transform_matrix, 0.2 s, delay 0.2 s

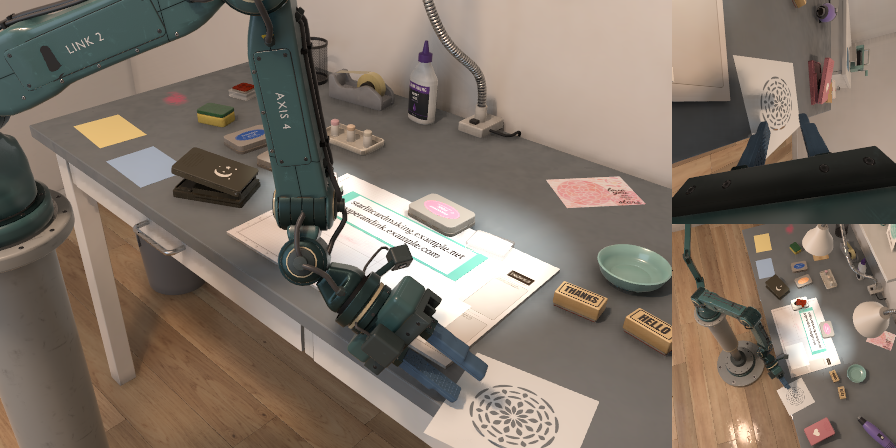R 294 -480 43, 32 -80 -50, 19 -46 87, 41. Camera -180 -763 582, 59 60 -53, 71 -70 0
matrix: 0.928 0.185 0.325 0.294 0.374 -0.465 -0.803 -0.480 0.002 0.866 -0.500 0.043; gripper: 0.041

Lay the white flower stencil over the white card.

matrix: 0.928 0.186 0.324 0.244 0.374 -0.465 -0.803 -0.457 0.002 0.866 -0.501 0.021
